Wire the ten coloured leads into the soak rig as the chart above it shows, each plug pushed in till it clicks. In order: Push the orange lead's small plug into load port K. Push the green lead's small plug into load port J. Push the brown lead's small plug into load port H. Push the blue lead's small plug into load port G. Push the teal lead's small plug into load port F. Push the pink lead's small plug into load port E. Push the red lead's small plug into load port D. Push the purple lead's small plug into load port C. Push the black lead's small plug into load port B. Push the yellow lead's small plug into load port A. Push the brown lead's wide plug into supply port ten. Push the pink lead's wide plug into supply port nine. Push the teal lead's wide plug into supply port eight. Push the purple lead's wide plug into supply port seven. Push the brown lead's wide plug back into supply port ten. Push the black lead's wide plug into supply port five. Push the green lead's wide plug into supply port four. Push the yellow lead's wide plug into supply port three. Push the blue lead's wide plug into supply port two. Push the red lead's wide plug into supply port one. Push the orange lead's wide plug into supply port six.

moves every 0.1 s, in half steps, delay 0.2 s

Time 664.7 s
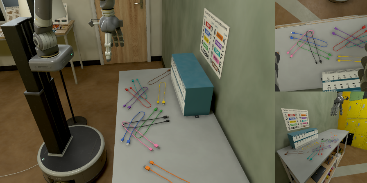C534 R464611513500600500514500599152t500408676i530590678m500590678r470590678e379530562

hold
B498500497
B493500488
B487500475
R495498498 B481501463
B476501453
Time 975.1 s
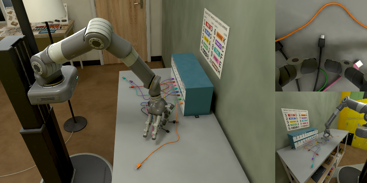C534 R527718480519597482437498423009t500482657i530624657m500515660r470625657e460574464

R503514495t500502499i500499501m500496498r500501499
R502510498t500500501i500504496m500501501r500502498
R502506500r500502498
Ri500503497r500502498
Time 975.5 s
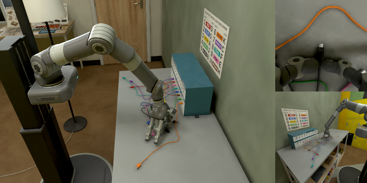C534 R529723478518597482435498424005t500484657i530621660m500513659r470623659e462578463

Ri500504497r500503498
Rt500504500i500502498m500496500r500502498
Ri500502498m500495500r500501499
Rt500504500m500495500
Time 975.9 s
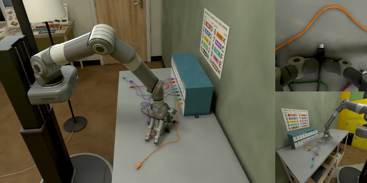C534 R530723478518597481435497424006t500484657i530623659m500513660r470624657e462579464

Rt500503501m500496501
Rt500503501m500496501r500499501
Rt500501499i500499500m500496498
Rt500507496i500495505m500487492r500496504
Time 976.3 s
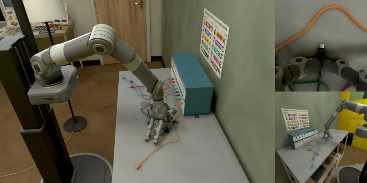C534 R530723478518597482435498424000t500488657i530625657m500509660r470626656e462579463

Rt500513491i500493506m500478485r500493506
Rt500515491i500492506m500476483r500492507
R500496500t500515490i500492506
R500490500i500492506r500492506
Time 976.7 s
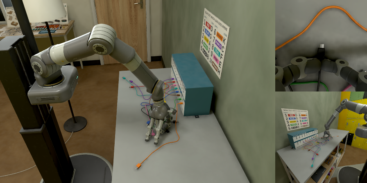C534 R530723478518597482435498424000t500488658i530621660m500508661r470624657e462579463

R502480500t500515490i500492505m500475482r500491507e492490491
R500476500t500514491i500492505m500477484r500492506
R500484500t500511493i500492505m500482488r500492505
Rt500508495i500492505m500487492r500492505
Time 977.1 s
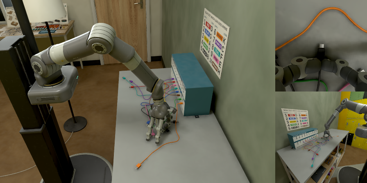C534 R530721478518597482435498424000t500488658i530611668m500508661r470616664e461577463

R500500500i500492505r500492505
Ri500493504r500492505
Ri500496502r500492505
Rr500493504
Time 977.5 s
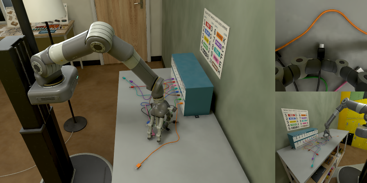C534 R530719478518597482435498424000t500488658i530601674m500508661r470607670e460576462

R496488501498500498500
R487468505494498493500t500509494i500499500m500485490r500497501
R472450514489496488500t500509495i500498500m500486491r500498501
R458442525484492485500t500508495m500487492r500498500
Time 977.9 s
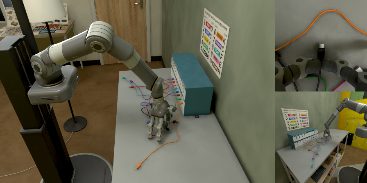C534 R529718477519596481435498424000t500488658i530597676m500508661r470599675e460575463

R449444540482490483500t500509494i500499500m500485490r500498501e471428566
R441450550481490479500t500511493m500482488r500498501e473440565
R437456557479490478500t500513492m500479486e478452568
R434462565478488476500t500514491m500477484e487468572
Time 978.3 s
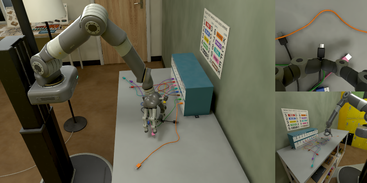C534 R521706483531591473439497421000t500488658i530594676m500508661r470596676e454559475

R436468575478488474500t500516490m500475482r500499500e498484576
R440474584480488476500e506498583
R450478591483488479500t500516489e511508590
R459482595484488481500m500474481e512516594
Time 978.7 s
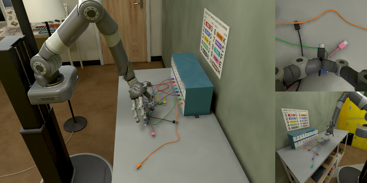C534 R507696497550579464446496416000t500489658i530594676m500508661r470595677e451551490

R468488599486486483500e510524596
R477492601489488486500e506526595
R484492604489488488500e503528589
R490496605492488490500t500515490m500475482e501530582
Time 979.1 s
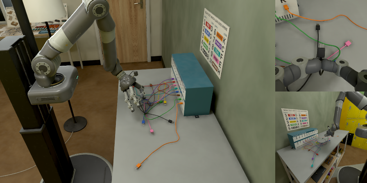C534 R498692518565566462454494411000t500489659i530594676m500508662r470594676e452554509

R496498605494488491500e498528574
R500500604494488493500t500513491i500499501m500478485r500499500e496528566
R504502604495488495500t500510494i500497502m500483490r500497501e496528556
R512500602497488497500t500509494i500498501m500484490r500498501e496526546
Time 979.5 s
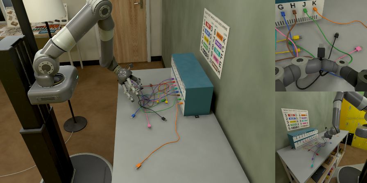C534 R496690541574558465462492408000t500489659i530594676m500508662r470594676e452559528

R518500603500488498500m500485491e498524537
R526500601500488502500t500510493i500501499m500483488r500501500e504526528
R535500597499488504500t500508495m500486491e508526519
R545502593500488508500t500510494m500484490e512526510
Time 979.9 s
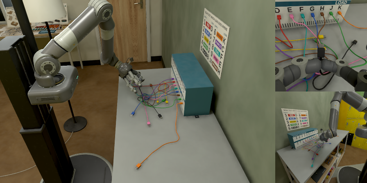C534 R498690564578555470470490405000t500489659i530592677m500508662r470592677e451566539

R552502589503490512500t500511493m500481488r500501499e518528500
R563504583503490514500t500513492i500501500m500479486e525532493
R570508577503490516500t500514491m500477484e528540490
R576512569503490516500t500515489m500475481
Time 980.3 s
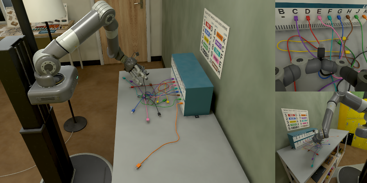C534 R508691586577559475478488403000t500489659i530593676m500508662r470593677e454572542

R582516556503490514500t500516489m500474481
R584524537503490512500
R580532518504492509500
R571536505504494507500
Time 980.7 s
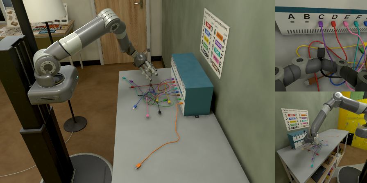C534 R524694602571568480485486402000t500489659i530594676m500508662r470594676e460583542

R557534500e522550487
R545530500502496502500e516542490
R533524499
hold
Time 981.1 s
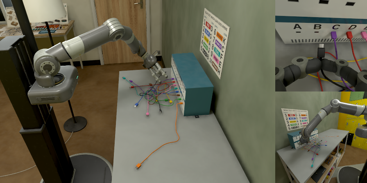C534 R539702604567572482489486402000t500489659i530594677m500508662r470594676e465595541

R503502497
Rt500512492i500498501m500479486r500498501
Rt500509494i500496501m500485490r500496502
Rt500508495i500498501m500486491r500498501
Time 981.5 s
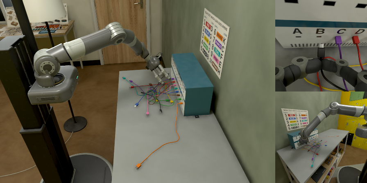C534 R543705604567573484491486401000t500489659i530594677m500508662r470594676e466599540

Ri500501500r500501500
R500498500i500502499
hold
hold
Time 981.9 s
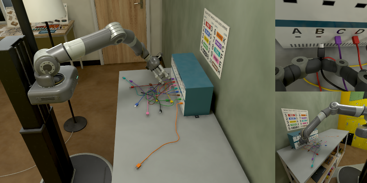C534 R543705604567573484491487401000t500489659i530592677m500508662r470592677e466599540

R500500500
hold
hold
hold
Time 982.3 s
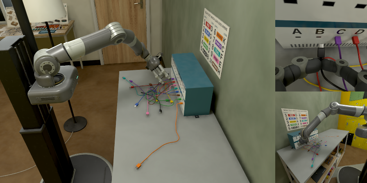C534 R543705604567573484491487401000t500489659i530593677m500508662r470594677e466599540

hold
hold
R506504499502500502500t500507496i500501500m500488493
R512506497504498501500t500505496m500490494
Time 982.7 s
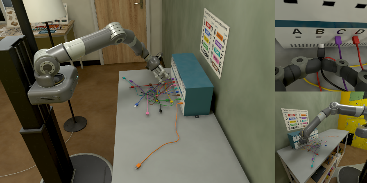C534 R543705604567573484491487401000t500489659i530593677m500508662r470594677e466599540

R516508497506498499500t500505497i500501500m500492495r500501499
R514508497506498499500t500504498i500504498m500493496r500504498
R514506497504498499500i500507496r500507497
R512506497504498501500t500503498i500510495m500494496r500509496
